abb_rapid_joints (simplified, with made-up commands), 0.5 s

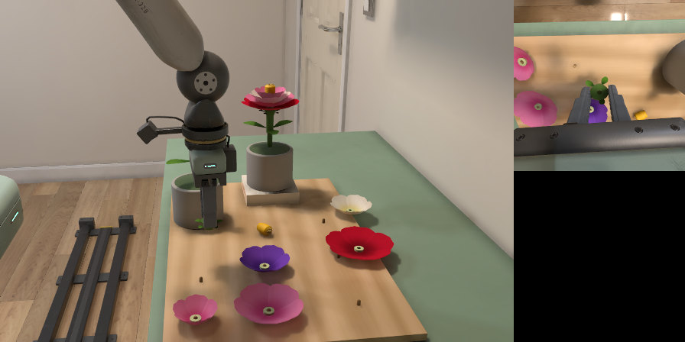R joints -2 26 1 121 -1 33 1, 470 28 885, 0 0 -100, -7 100 0, 24. Torso joints 513. Base. Camera 455 -760 1275, 11 92 -37, 99 -12 0
MoveAbsJ [-2.4,26.1,1.5,120.6,-1.2,33.1,0.7], v10, fine, tool0;
g_MoveTo 24.3;
Set_torso [513.2];
Set_base [0.0,0.0,0.0];

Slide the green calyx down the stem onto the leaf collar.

MoveAbsJ [-4.7,22.8,1.7,120.0,-1.1,36.9,3.1], v40, fine, tool0;
g_MoveTo 22.7;
Set_base [0.0,0.1,0.0];
